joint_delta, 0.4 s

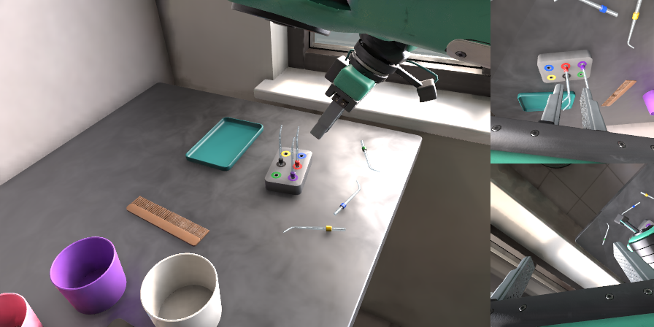R joints 110 10 -90 82 109 -96 73, 576 44 381, 0 0 -100, 0 100 0, 110. L joints 100 34 -120 92 70 -80 100, 678 290 121, 25 44 -86, -62 75 21, 24. Torso joints 700. Camera 208 569 479, 76 -22 -62, -35 -93 -10

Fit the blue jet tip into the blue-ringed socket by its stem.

R500500500501500500500500 L481434476441567434232500
